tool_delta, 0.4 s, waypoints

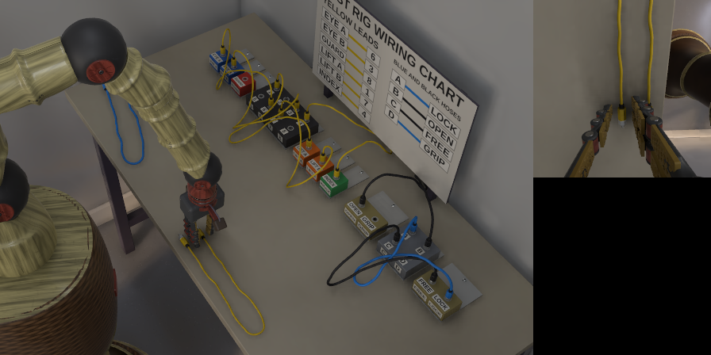R -147 1479 1026, -7 99 11, -83 0 -56, 33. Base. Camera 1502, 1 78 63, 100 -1 0

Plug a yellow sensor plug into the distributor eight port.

R500500503501500500467 B500500500
